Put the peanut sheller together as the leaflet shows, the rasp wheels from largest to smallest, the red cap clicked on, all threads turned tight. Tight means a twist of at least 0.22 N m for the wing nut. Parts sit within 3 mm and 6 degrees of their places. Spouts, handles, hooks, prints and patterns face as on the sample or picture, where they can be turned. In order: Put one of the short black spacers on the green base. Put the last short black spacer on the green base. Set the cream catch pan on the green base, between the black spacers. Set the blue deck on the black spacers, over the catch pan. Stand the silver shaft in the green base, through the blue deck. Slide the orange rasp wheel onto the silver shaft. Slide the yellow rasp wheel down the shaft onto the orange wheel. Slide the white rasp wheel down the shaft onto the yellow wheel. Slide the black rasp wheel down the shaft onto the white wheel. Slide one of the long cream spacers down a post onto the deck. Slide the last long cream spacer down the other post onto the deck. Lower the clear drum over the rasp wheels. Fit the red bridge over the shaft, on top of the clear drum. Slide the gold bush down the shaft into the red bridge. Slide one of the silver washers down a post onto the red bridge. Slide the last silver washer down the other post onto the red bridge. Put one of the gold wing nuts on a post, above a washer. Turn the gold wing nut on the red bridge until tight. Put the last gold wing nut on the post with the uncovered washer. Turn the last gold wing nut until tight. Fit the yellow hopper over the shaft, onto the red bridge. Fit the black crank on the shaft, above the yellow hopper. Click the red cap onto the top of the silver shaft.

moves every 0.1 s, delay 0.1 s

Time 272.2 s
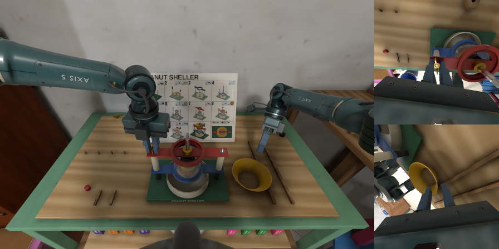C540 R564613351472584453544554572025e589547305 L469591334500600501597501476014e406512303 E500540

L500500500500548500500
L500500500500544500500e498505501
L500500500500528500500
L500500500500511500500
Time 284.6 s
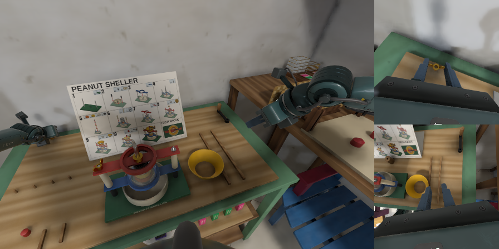C540 R547579351469582549584499555025e620530274 L338626387463567564587501549039e382551289 E500540

L523480484e475476476
L531477480500501500500e475479471
L537474478
L539473476500501500500
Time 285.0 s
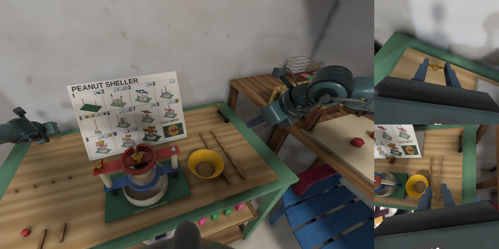C540 R547579351469582549584499555025e620530274 L350616379463567565587501549039e372542277 E500540

L540474476500501500500
L540475476
L541477478500501500500
L542477480500502500500
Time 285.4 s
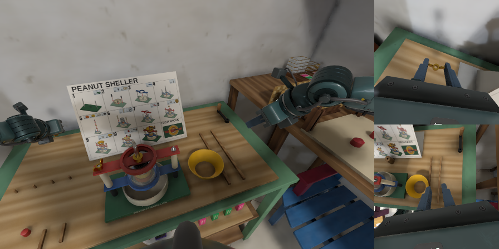C540 R547579351469582548584499555025e620530274 L367605369464566566588501548039e366538267 E500540

L544479481
L546480483499502500500e501492500
L547482486
L548482489499502499500
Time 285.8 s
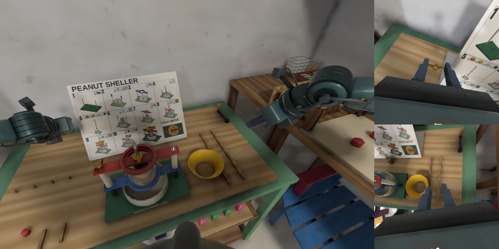C540 R547579351469582549584499555025e620530274 L386595361465566567589501546039e366536266 E500540

L549484490499502499500
L549484490499502500500
L550484491499502500500e513490525
L550483491500503500500e515488526
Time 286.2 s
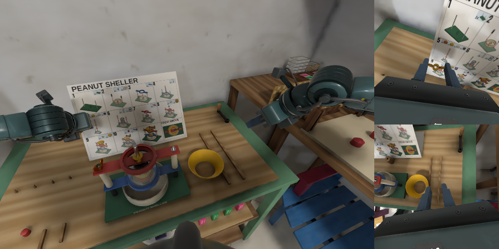C540 R547579351469582549584499555025e620530274 L408588357468567567590500543039e371533275 E500540

L549483490e520488529
L548483490500502500500e523489530
L549484491499502500500e524489530
L550484491500503500500e529483530
